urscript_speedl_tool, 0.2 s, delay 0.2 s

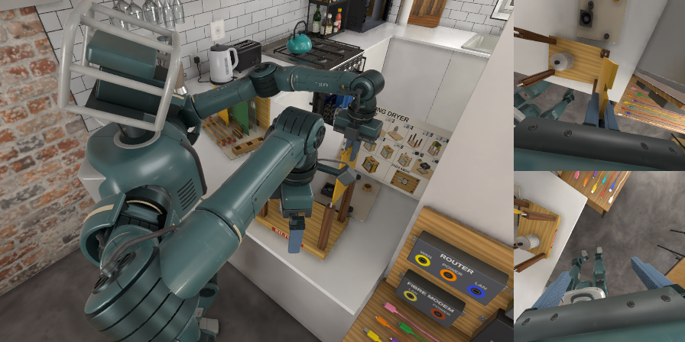R 63 461 390, 0 100 0, 4 0 -100, 110. L 260 526 683, 0 100 0, 80 0 -60, 4. Base. Camera 899, 0 65 76, 100 0 0

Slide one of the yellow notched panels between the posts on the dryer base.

speedl(in_tool([0.000, 0.000, 0.000, 0.00, 0.00, 0.00]), a=5) # right
rq_move(0) # right
speedl(in_tool([-0.003, 0.002, 0.153, 0.00, 0.00, 0.00]), a=5) # left
rq_move(255) # left
set_base([0.000, 0.000, 0.00])
